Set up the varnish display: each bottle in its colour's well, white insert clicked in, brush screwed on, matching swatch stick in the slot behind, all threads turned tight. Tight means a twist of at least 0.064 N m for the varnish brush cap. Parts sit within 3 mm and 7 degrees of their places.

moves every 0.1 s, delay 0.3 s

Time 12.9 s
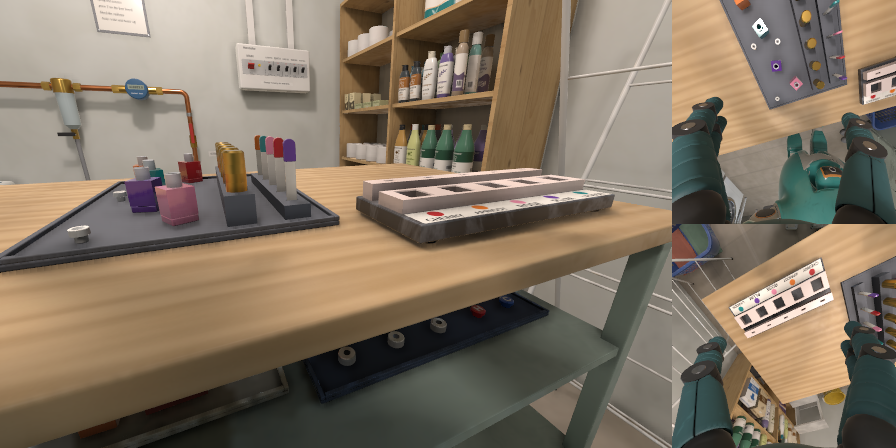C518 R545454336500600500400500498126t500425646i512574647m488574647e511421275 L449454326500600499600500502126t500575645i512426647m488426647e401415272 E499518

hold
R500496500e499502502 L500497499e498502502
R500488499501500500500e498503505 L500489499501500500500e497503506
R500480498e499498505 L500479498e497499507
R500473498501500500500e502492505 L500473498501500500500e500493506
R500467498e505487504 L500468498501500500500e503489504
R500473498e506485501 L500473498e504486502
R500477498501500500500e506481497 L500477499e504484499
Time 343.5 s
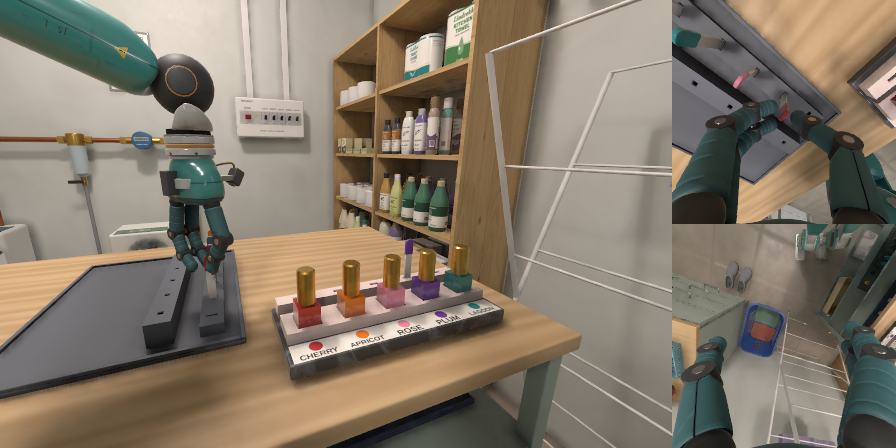C514 R589464215500600500430500571126t500425646i512574647m488574647e518421234 L455537345500600499585499448013t500516645i512485647m488485646e395449311 E545514

Lt500495500
Lt500495500i500506499m500505500
Lt500495500i500506499m500505500
Lt500495500i500505500m500505500
L500499500t500499500i500501500m500501500
L500494500t500497499i500502499m500501499
L500489500t500495497i500505497m500503498
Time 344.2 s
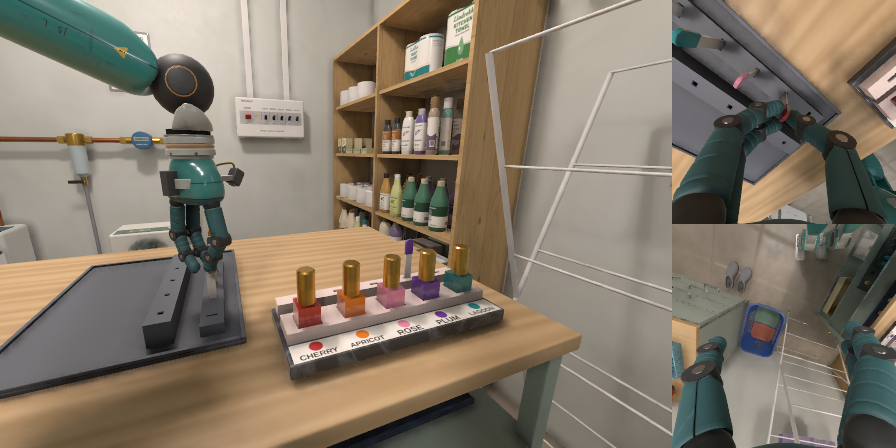C514 R589464215500600500430500571126t500425646i512574647m488574647e518421234 L455537345500600500585499448000t500508646i512493647m488493647e395449311 E545514

L500484500t500494497
L500482500t500494497i500506497m500504498
L500483500m500503499
L500487500
L500492500i500506498
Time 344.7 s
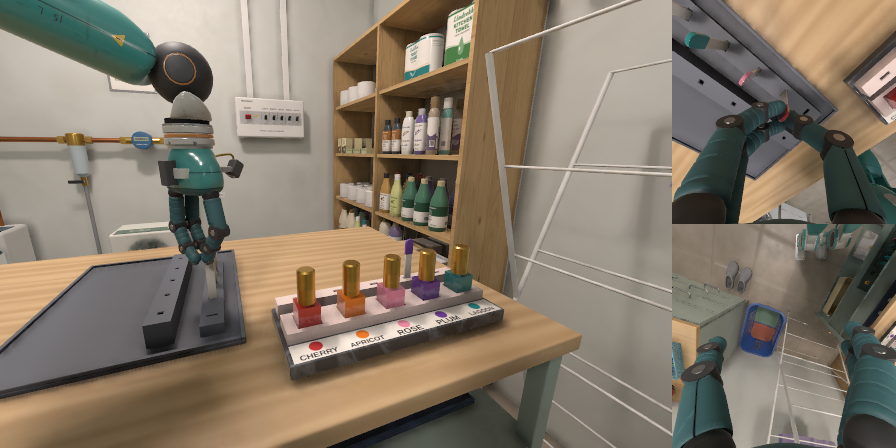C514 R589464215500600500430500571126t500425646i512574647m488574647e518421234 L455532345501600500585499448000t500507645i512494646m488495645e394447309 E545514

hold
hold
hold
L507493499500500501500
L516487497500499503500
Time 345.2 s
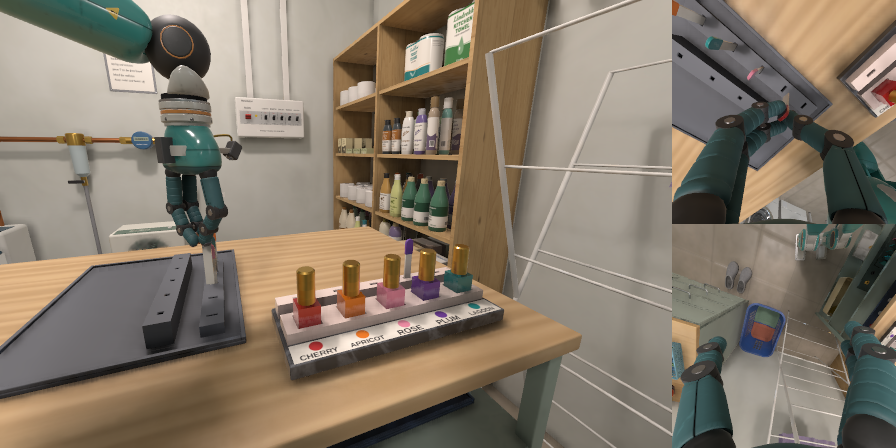C514 R589464215500600500430500571126t500425646i512574647m488574647e518421234 L455527345500600500585499448000t500506645i512494646m488496645e393446309 E545514

L531489494499498506500
L545496492499497509500e538523537
L554499490500496511500
L555498490500496512500
L552500490500496512500
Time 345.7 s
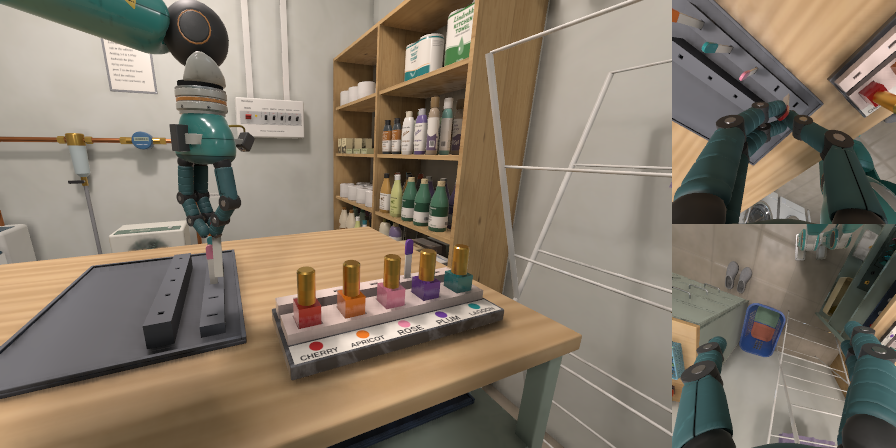C514 R589464215500600500430500571126t500425646i512574647m488574647e518421234 L464523343494600499586504449000t500506645i512494647m488496645e402453318 E545514

L548501490500497510500
L533507493500498507500
L518512496500499504500
L506510499
hold
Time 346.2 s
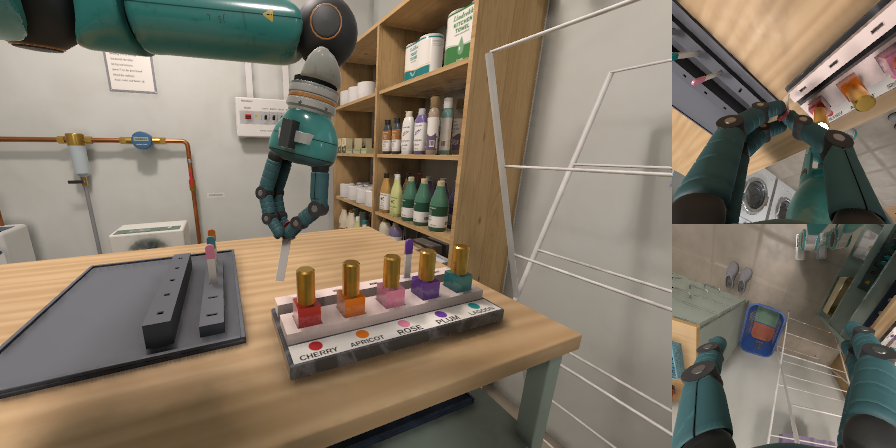C514 R589464215500600500430500571126t500425646i512574647m488574647e518421234 L491523338474597498586522455000t500506645i512494647m488497645e433464332 E545514

L499501500
Li500507497
hold
L500503500501500500500
L499506499
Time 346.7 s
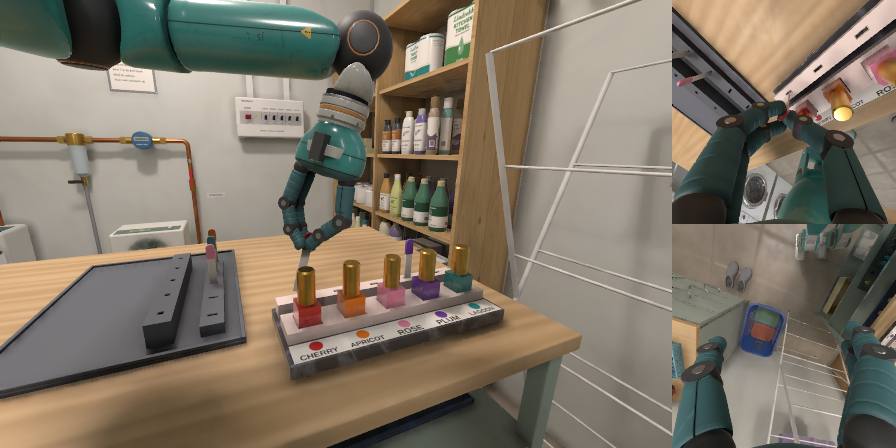C514 R589464215500600500430500571126t500425646i512574647m488574647e518421234 L493526337472596498586524455000t500506645i512494647m488497645e435465333 E545514

L499506499501500500500
L500505500
L501503500
L502502500
L502501501501500498500
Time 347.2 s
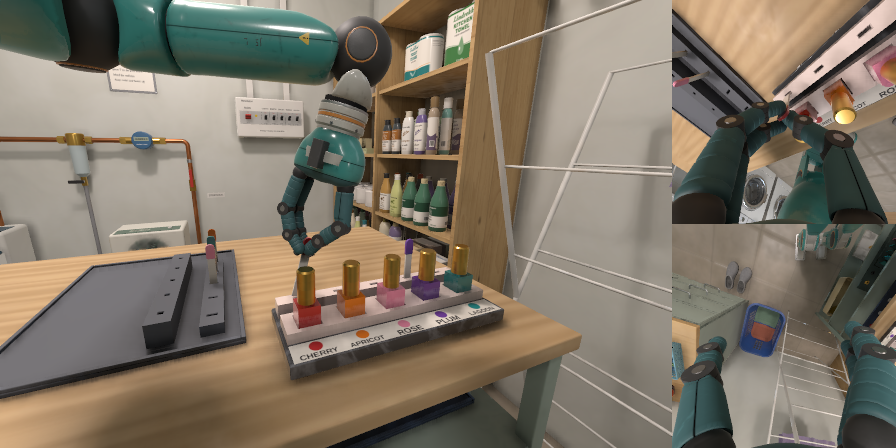C514 R589464215500600500430500571126t500425646i512574647m488574647e518421234 L493528337472596499586525456000t500507645i512494646m488497645e435466333 E545514

L500501500501500496500
L496501499502500493500
L494501498503500492500
L495501498502500495500
L499500499501500498500
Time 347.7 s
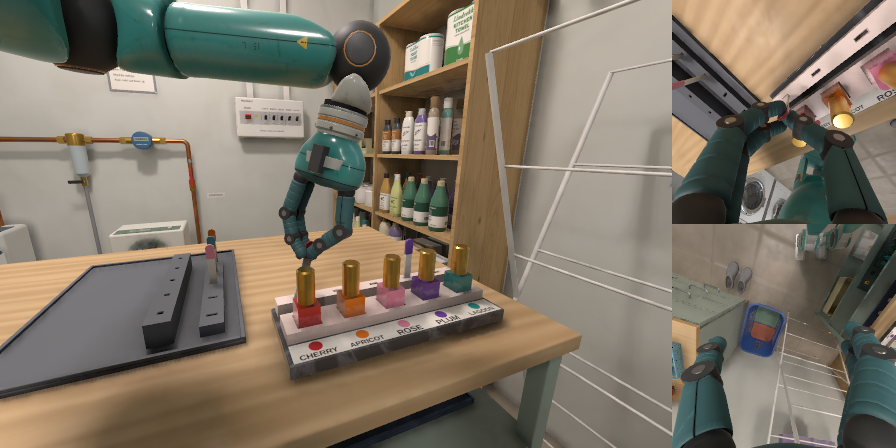C514 R589464215500600500430500571126t500425646i512574647m488574647e518421234 L493529337477597501587521456000t500507645i512494646m488497645e431466332 E545514

hold
Lt500496499
L499500500500500499500
L495501499502500495500
L492502497503500492500
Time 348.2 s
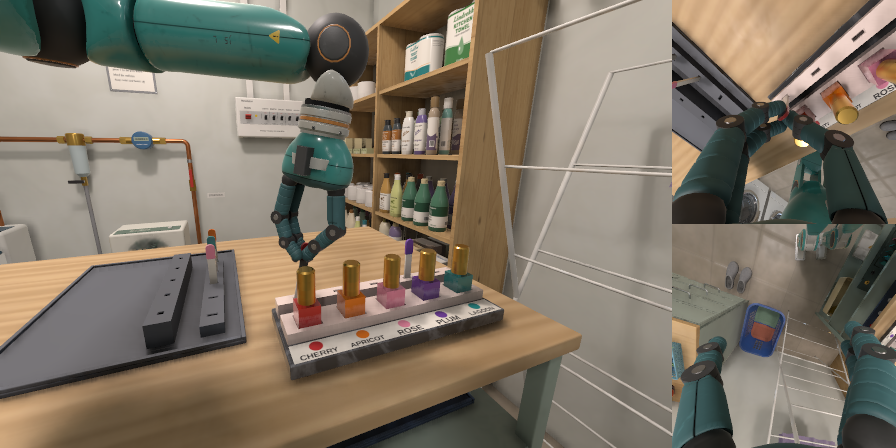C514 R589464215500600500430500571126t500425646i512574647m488574647e518421234 L492530337482598503588518457000t500507645i512494646m488497645e428465332 E545514

L491503496503500490500
L492505497503500491500
L495507499502500495500
L499508500501500498500
L500506500
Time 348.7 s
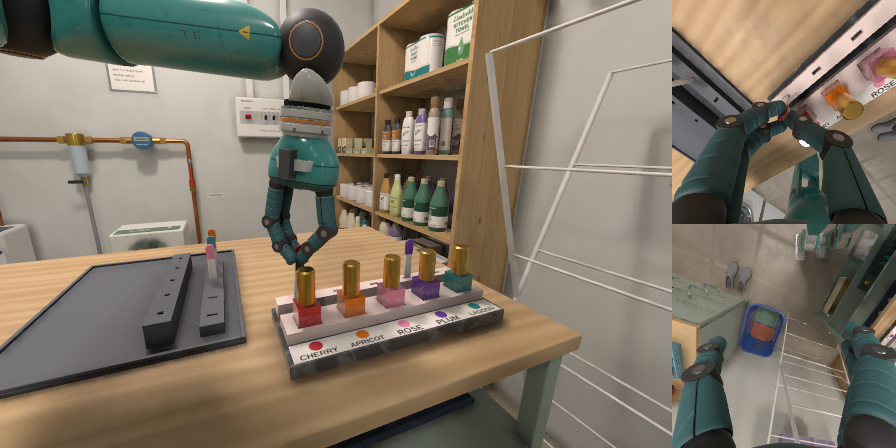C514 R589464215500600500430500571126t500425646i512574647m488574647e518421234 L489531336495600508590508457000t500507645i512494646m488497645e418462328 E545514

L500502500
hold
hold
Lt500497499i500506498
Lt500499499i500502499m500501500
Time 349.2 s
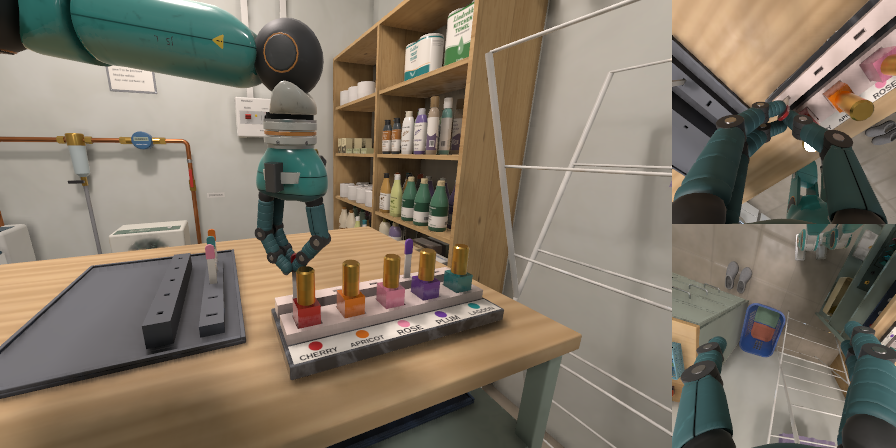C514 R589464215500600500430500571126t500425646i512574647m488574647e518421234 L489533336497600509590506458000t500507645i512494646m488497645e416462328 E545514

Lt500501500i500499500m500499500
Lt500502500i500498500m500498500
Lt500503500i500497500m500496500
Lt500505500i500496500m500495500
Lt500508500i500493500m500492501
Lt500506500m500493501
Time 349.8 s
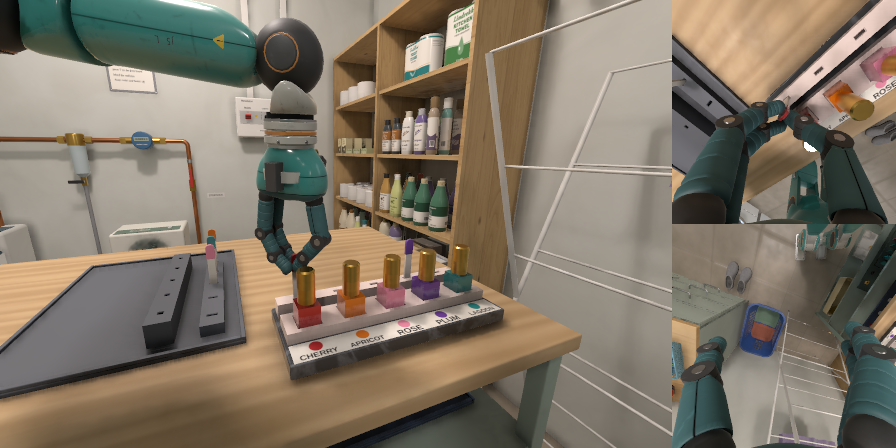C514 R589464215500600500430500571126t500425646i512574647m488574647e518421234 L489533336497600509590506457000t500508645i512492647m488495645e416462328 E545514

Lm500494501
hold
hold
hold
L500489500
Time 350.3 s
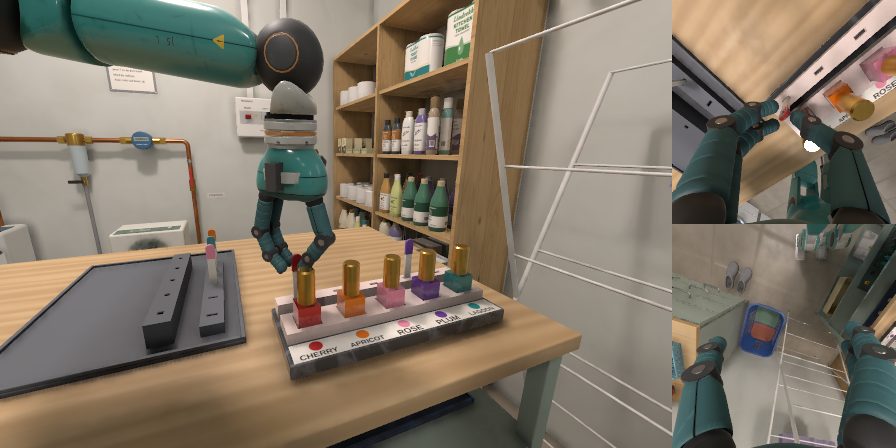C514 R589464215500600500430500571126t500425646i512574647m488574647e518421234 L489533336497600509590506457013t500516645i512485647m488486646e416462328 E545514

L498477501
L489471506499501500500
L478472512498502500500
L466481519498503499500
L457492524497503499500
L453498526497503500500
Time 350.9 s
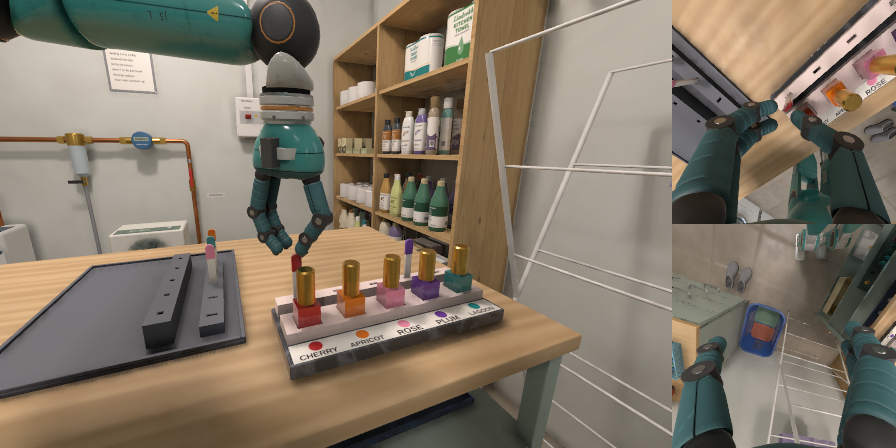C514 R589464215500600500430500571126t500425646i512574647m488574647e518421234 L486524337497600508590506456013t500516645i512485647m488486646e411457324 E545514

L452500527497504500500
L453501526497504499500
L456504524497503499500
L467512518498502499500
L479519512499502500500
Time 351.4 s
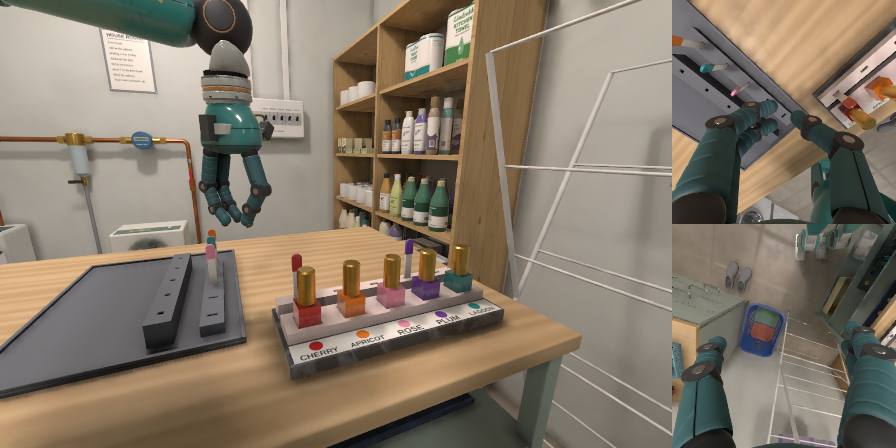C514 R589464215500600500430500571126t500425646i512574647m488574647e518421234 L463521350499600502587502451014t500516645i512485647m488486646e397449313 E545514

L491520505
L497517502
L500510500500500500500
hold
hold
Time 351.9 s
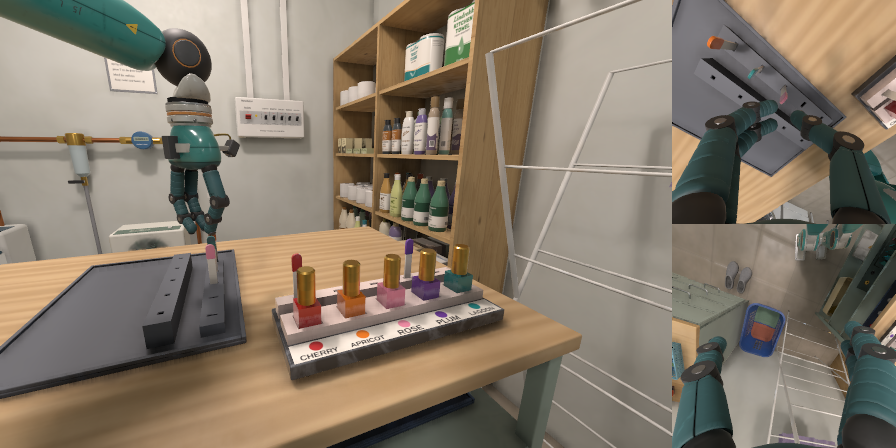C514 R589464215500600500430500571126t500425646i512574647m488574647e518421234 L450529357501600499585499448014t500516645i512485647m488486646e395449311 E545514

L501509500
L501517500
L500519500
L500515500
L500508500
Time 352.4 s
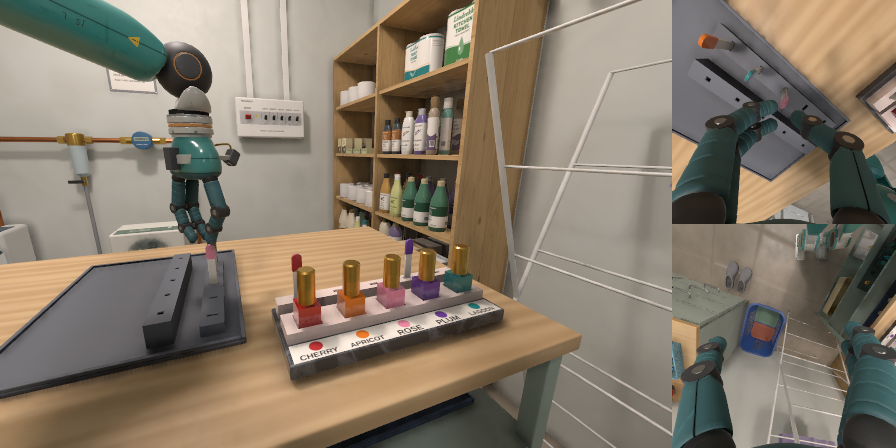C514 R589464215500600500430500571126t500425646i512574647m488574647e518421234 L451533357501600499585499448014t500516645i512485647m488486646e396450312 E545514

hold
hold
Lt500496501i500505500m500503501
Lm500504501
Lt500495500i500506500m500504500
Lt500494500i500506500m500506500
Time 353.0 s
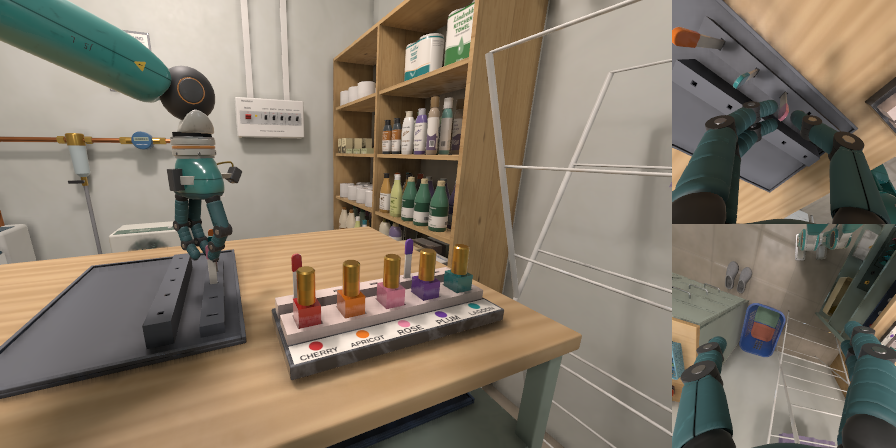C514 R589464215500600500430500571126t500425646i512574647m488574647e518421234 L451537357501600499585499448013t500515645i512486647m488486646e396451313 E545514

Lt500494500i500506500m500506500
Lt500494500i500505500
Lt500497499i500502499m500502499
L500495500t500495497i500505497m500503498
L500489500t500494496i500507496m500504497
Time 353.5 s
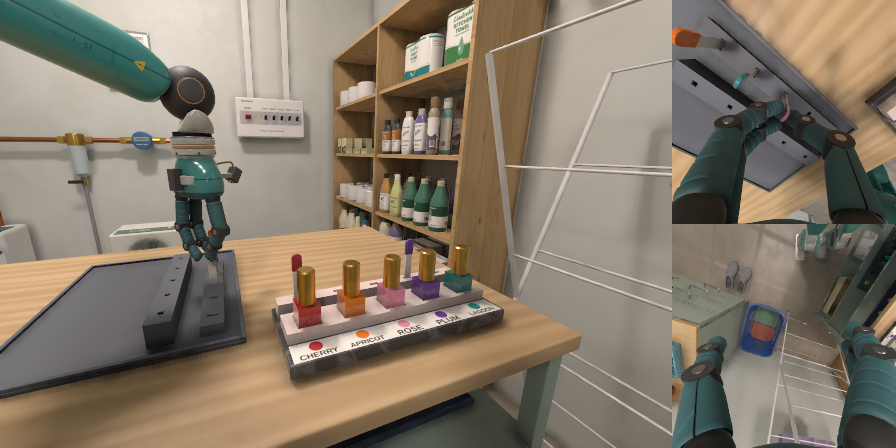C514 R589464215500600500430500571126t500425646i512574647m488574647e518421234 L451537357501600499585499448000t500508646i512493647m488492647e396451313 E545514

L500484500
L500482500t500494498m500503499
L500483500t500494498
L500486500
L500492500
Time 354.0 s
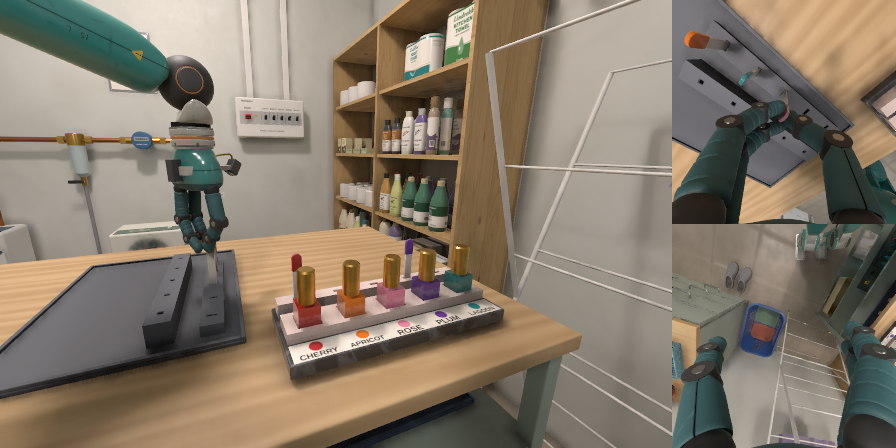C514 R589464215500600500430500571126t500425646i512574647m488574647e518421234 L450532357501600499585499448000t500506645i512494646m488496645e395449312 E545514

hold
hold
hold
L506493499500500501500
L515487498499499502500
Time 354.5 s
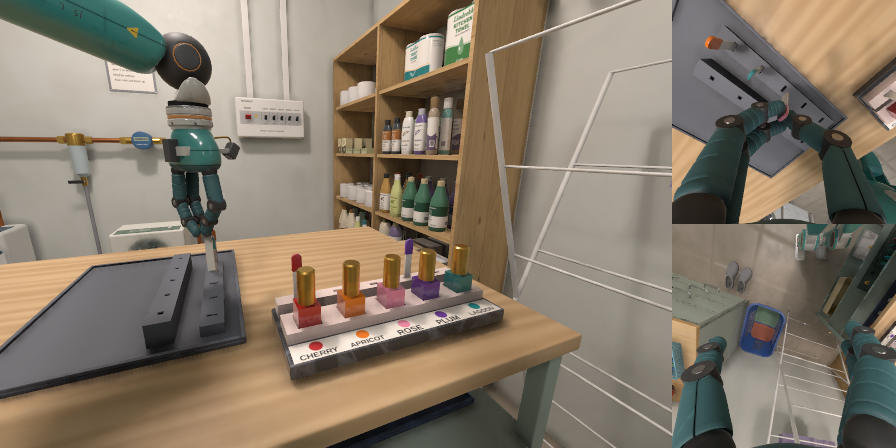C514 R589464215500600500430500571126t500425646i512574647m488574647e518421234 L450527357501600499585499448000t500506645i512493646m488496645e395448311 E545514

L530490497499499503500
L543497495499498505500e527517526
L552500493499498506500
L555499493500498506500
L554499493500497506500
